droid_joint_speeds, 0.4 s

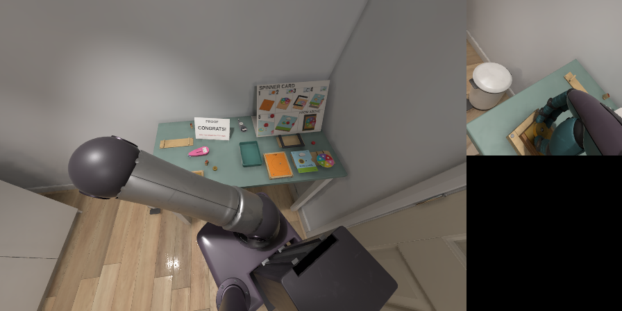R joints -53 50 -23 109 68 -9 -24, 504 232 41, 0 0 -100, 100 -7 0, 16, tips 13 31 123, 24 61 125, 6 62 125, -10 43 56, -22 41 51. Torso joints 716. Base. Head -32 56. Camera 2 118 790, 47 -30 -83, -53 -85 0

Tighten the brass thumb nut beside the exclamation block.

[-0.94, 0.68, -1.23, -0.10, 0.23, 0.97, 0.82, 0.99, 0.003, 0.002, -0.001, 0.000, 0.000, 0.000, 0.000, 0.000, 0.000, 0.000, 0.000, 0.000, 0.000, 0.000, 0.000, 0.001, 0.000, 0.000, 0.000, 0.00, 0.00]
